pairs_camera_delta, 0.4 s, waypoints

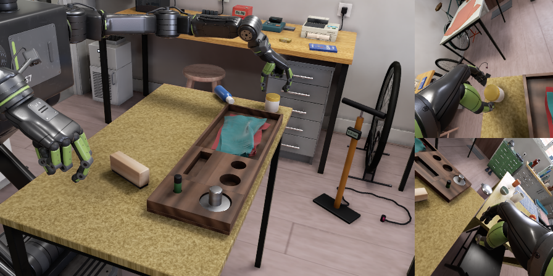R -250 57 691, -5 87 48, 98 14 -15, 35, tips 15 22 124, 24 72 125, 7 72 125, -10 40 66, -21 39 60. L 230 -172 1347, -6 87 49, -98 3 -17, 62, tips 15 -8 124, 23 -85 125, 6 -85 125, -10 -40 66, -22 -39 60. Base. Camera 574, 5 -87 -48

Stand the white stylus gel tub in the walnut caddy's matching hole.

R: position x=+0 y=+0 z=+0 grip=+1 thumb thumb_x=+0 thumb_y=+0 thumb_z=+0 index index_x=+0 index_y=+0 index_z=+0 middle middle_x=+0 middle_y=+0 middle_z=+0 ring ring_x=+0 ring_y=+0 ring_z=-1 little little_x=+0 little_y=+0 little_z=+0 | L: position x=-5 y=+23 z=+11 rotation rx=+0.0 ry=+0.1 rz=+0.0 grip=-15 thumb thumb_x=+0 thumb_y=-10 thumb_z=+0 index index_x=+0 index_y=+9 index_z=+0 middle middle_x=+0 middle_y=+9 middle_z=+0 ring ring_x=+0 ring_y=+0 ring_z=+0 little little_x=+1 little_y=+0 little_z=+0 | base forward=+0 left=+0 turn_left=+0.0
